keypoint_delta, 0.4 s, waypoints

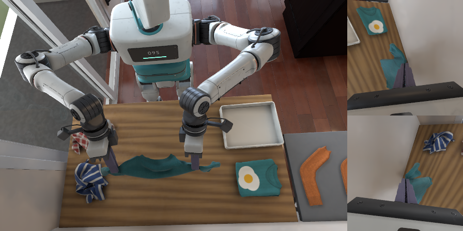R -251 655 22, 2 83 -55, -18 55 82, 3. L 28 656 32, 2 84 -55, -13 -54 -83, 3. Base. Camera 1899, -7 95 30, 100 7 0

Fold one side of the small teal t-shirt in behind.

R501504451501501502502497494 L502509459500488486499486477 B500500500
